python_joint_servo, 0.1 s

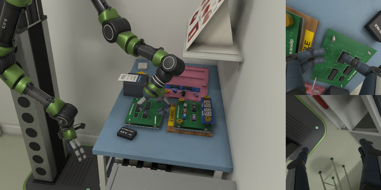R joints 1 -37 91 20 -71 31, 146 -205 602, 26 -13 -96, 70 -65 28, 126, tips 0 -75 146, 12 74 147, -12 74 147. L joints -37 41 45 34 -109 58, 506 -168 845, 0 -1 -100, -95 -30 0, 38, tips 0 28 129, 12 -27 131, -12 -27 131. Torso joints 646. Base. Camera 598 -1119 1503, -12 85 -51, 99 15 2
right.servo_j([0.010, -0.651, 1.597, 0.341, -1.240, 0.540])
right.gripper.move(0.126)
right.move_thumb(0.000, -0.075, 0.146)
right.move_index(0.012, 0.074, 0.147)
right.move_middle(-0.012, 0.074, 0.147)
left.servo_j([-0.639, 0.715, 0.789, 0.585, -1.899, 1.018])
left.gripper.move(0.038)
left.move_thumb(0.000, 0.028, 0.129)
left.move_index(0.012, -0.027, 0.131)
left.move_middle(-0.012, -0.027, 0.131)
torso.move(0.646)
base.move(0.000, 0.000, 0.000)

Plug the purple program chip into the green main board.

left.servo_j([-0.684, 0.889, 0.468, 0.284, -1.952, 0.482])
left.gripper.move(0.037)
left.move_thumb(0.000, 0.027, 0.129)
left.move_middle(-0.012, -0.026, 0.131)
